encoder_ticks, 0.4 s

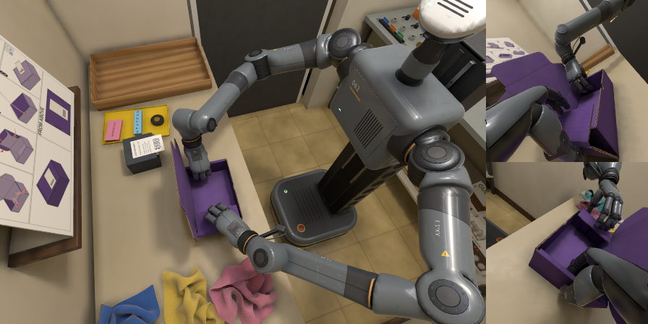R joints 54 40 -49 84 84 -77 -46, 604 -97 36, 0 -18 -98, 0 98 -18, 4, tips 17 39 122, 25 59 124, 6 60 123, -14 58 121. L joints 67 76 -97 105 19 14 57, 584 123 78, 21 -37 -91, -47 77 -43, 75, tips 17 3 123, 27 -89 125, 6 -89 125, -16 -89 121. Torso joints 608. Base. Camera 617 345 857, -17 -46 -87, -96 29 4
2659,2499,1494,3002,3003,1177,1526,4,17,39,122,25,59,124,6,60,123,-14,58,121,2810,2910,944,3244,2269,2208,2695,75,17,3,123,27,-89,125,6,-89,125,-16,-89,121,608,0,0,2048

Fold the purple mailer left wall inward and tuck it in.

2660,2498,1493,2999,3003,1176,1526,0,20,66,109,24,42,117,6,55,122,-14,55,120,2897,2875,849,3181,2226,2301,2736,48,17,-20,123,26,-77,124,6,-83,124,-16,-83,121,608,0,0,2048
